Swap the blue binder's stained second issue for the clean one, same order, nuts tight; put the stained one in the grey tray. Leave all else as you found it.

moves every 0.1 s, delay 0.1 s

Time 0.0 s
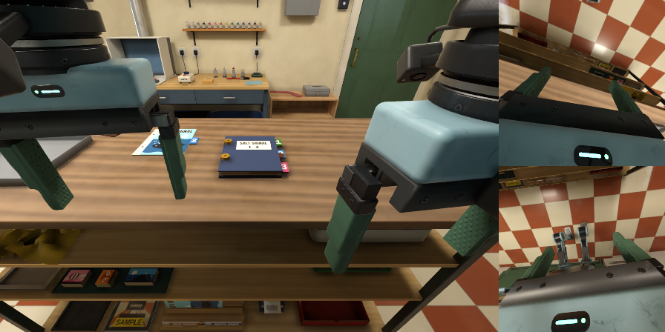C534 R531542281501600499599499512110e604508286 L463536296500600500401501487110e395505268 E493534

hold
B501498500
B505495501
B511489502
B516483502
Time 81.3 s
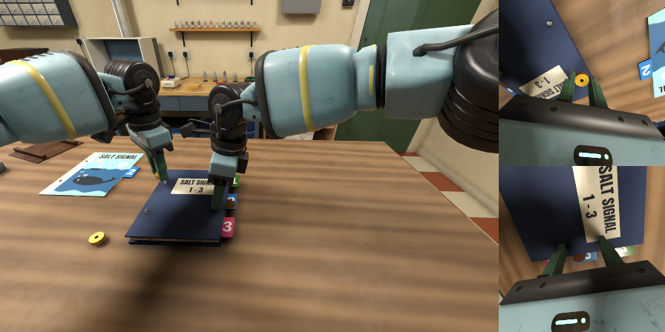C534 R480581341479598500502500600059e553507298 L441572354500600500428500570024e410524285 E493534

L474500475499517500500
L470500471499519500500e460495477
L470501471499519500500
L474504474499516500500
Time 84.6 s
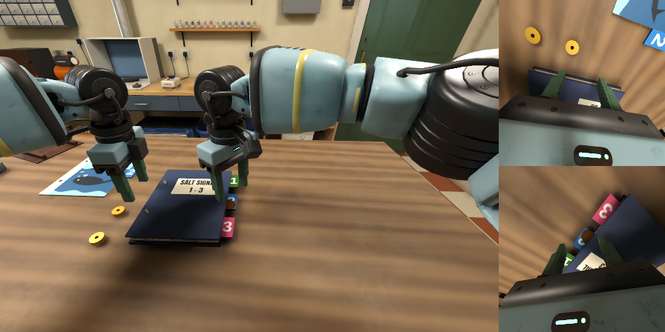C534 R489576340503600498439500421059e552517302 L434573343500600500502500600066e394525277 E493534

R503500500501458502500 L501500502501502500531
R503500500501469502500
R502500500500480501500 L500500500500500500500
R501500500500490500500
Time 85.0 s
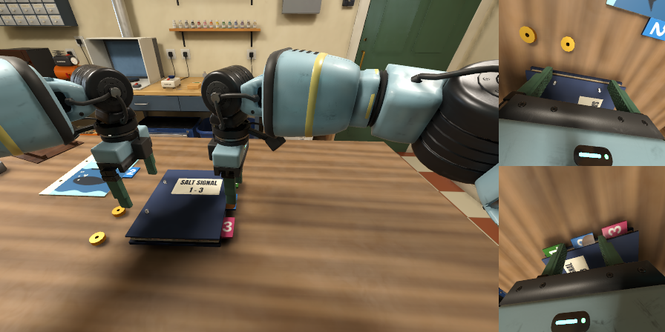C534 R490576341500600500489500401059e557519303 L435573344500600500506500600104e395525278 E493534

hold
hold
hold
R499503497 L500502499500499500500
R498505493500499500540 L500505499
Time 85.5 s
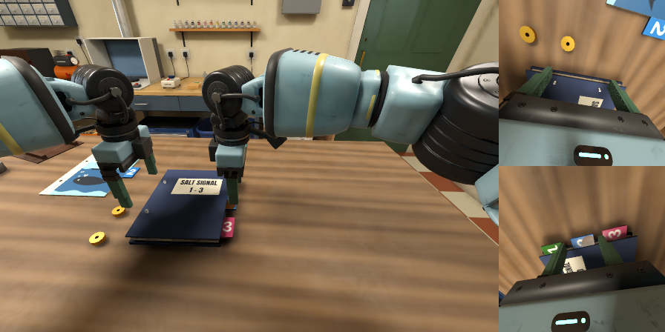C534 R490576340500600500494500400059e557519303 L435573344500600500506500600104e396525278 E493534

R497508489499499500540 L500509499500498499500
R496509487499499500540 L501510498
R496510490e500500500 L501511498500498499500
R498509494500499500500 L501510499
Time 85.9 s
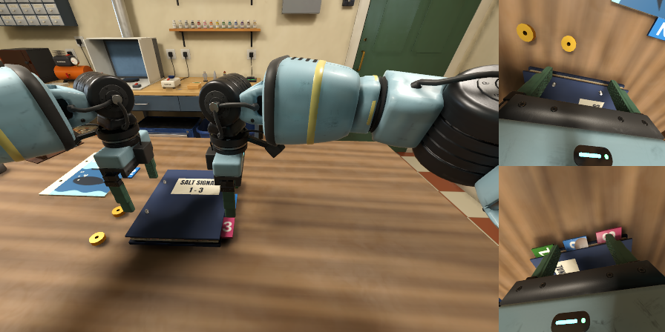C534 R489579336500600499495499400092e558520304 L435577343501600500504500600104e394526278 E493534

R499507497 L501508500
R499506499 L501505500
L501502500
R498500500 L502501500
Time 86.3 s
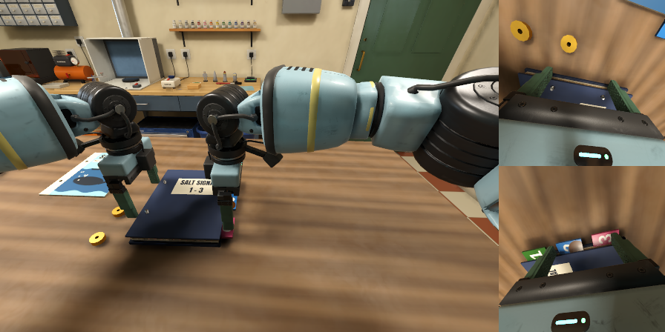C534 R488582334500600499496499400103e558521304 L436580343501600500503500600104e394528278 E493534

R497500500 L503500500
R496500500 L504500500
R496500500 L503500500
R496499500 L504499500
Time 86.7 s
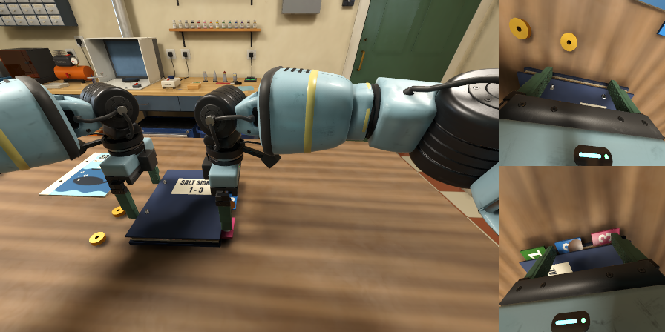C534 R487583335501600499496499400103e557521304 L436580343501600500503500600104e394528279 E493534

R496497500 L505497500
R496494500 L505494500
R496491499 L505491499e502492499
R496490499 L504490499
